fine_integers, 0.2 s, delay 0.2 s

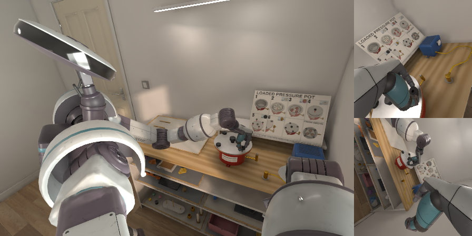R 545 -452 1138, 37 -27 -89, 58 81 -1, 34, tips 21 21 153, 21 96 155, 9 54 93. L 764 -35 980, 0 0 -100, -100 -4 0, 14, tips 21 -34 153, 23 -81 155, 9 -55 79. Base. Camera 76 -598 1640, 39 79 -46, 87 -49 -10
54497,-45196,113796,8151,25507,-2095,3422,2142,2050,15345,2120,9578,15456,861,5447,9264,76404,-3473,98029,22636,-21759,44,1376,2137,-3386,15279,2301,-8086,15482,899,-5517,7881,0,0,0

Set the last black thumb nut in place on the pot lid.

54495,-45199,113767,8151,25507,-2095,3425,2141,2066,15344,2105,9578,15456,860,5462,9210,76400,-3477,97014,22641,-21760,60,0,2209,-4269,15081,2396,-7226,15253,899,-5519,7871,1,-8,-1
